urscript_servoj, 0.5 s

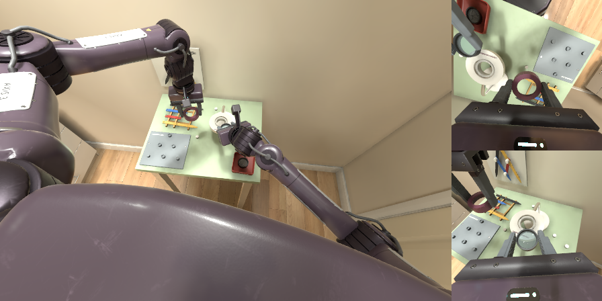R joints 26 12 -62 91 -8 -47 -141, 514 149 168, 58 49 -64, 65 -76 0, 46. L joints 83 49 -96 83 -78 -3 149, 521 296 190, 0 0 -100, -43 90 0, 59. Torso joints 866. Camera 118 23 758, 45 15 -88, 31 -95 0
servoj([0.4595, 0.2040, -1.0834, 1.5889, -0.1365, -0.8183, -2.4652]) # right
rq_move(149) # right
servoj([1.4455, 0.8588, -1.6835, 1.4524, -1.3552, -0.0589, 2.6029]) # left
rq_move(118) # left
set_torso([0.866])

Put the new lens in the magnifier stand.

servoj([0.5265, 0.1022, -1.0753, 1.4262, -0.1582, -0.7757, -2.4616]) # right
rq_move(172) # right
servoj([1.4454, 0.8581, -1.6838, 1.4496, -1.3548, -0.0578, 2.6008]) # left
rq_move(140) # left
